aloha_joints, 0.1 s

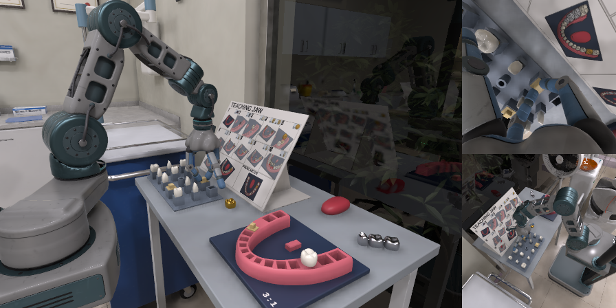R joints -66 54 18 114 -3 48 103, 472 238 48, 0 3 -100, 3 -100 -3, 160, tips 0 -126 136, 14 0 159, 0 126 136, -15 0 159. Torso joints 591. Base. Camera 142 -542 383, 46 83 -30, 87 -49 0
[-1.148, 0.937, 0.320, 1.984, -0.051, 0.832, 1.791, 1.00, 0.000, -0.126, 0.136, 0.014, 0.000, 0.159, 0.000, 0.126, 0.136, -0.015, 0.000, 0.159, 0.591, 0.000, 0.000, 0.000]

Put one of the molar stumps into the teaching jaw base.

[-1.144, 0.933, 0.286, 1.972, -0.054, 0.879, 1.796, 1.00, 0.000, -0.127, 0.136, 0.003, 0.000, 0.154, 0.000, 0.126, 0.135, -0.004, 0.000, 0.154, 0.591, 0.000, 0.000, 0.000]
